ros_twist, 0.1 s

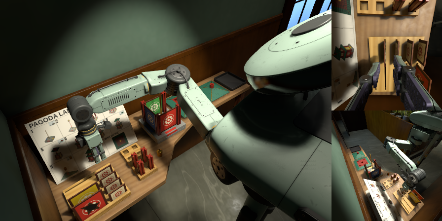R 661 256 181, 0 -1 -100, -100 9 0, 24. Base. Camera 56 422 889, 56 -50 -66, -69 -73 -4

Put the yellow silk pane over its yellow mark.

twist: {linear: {x: -0.128, y: 0.186, z: -0.022}, angular: {x: 0.03, y: -0.03, z: 0.02}}
gripper: {position: 0.024}
cmd_vel: {linear: {x: 0.000, y: 0.000}, angular: {z: 0.00}}
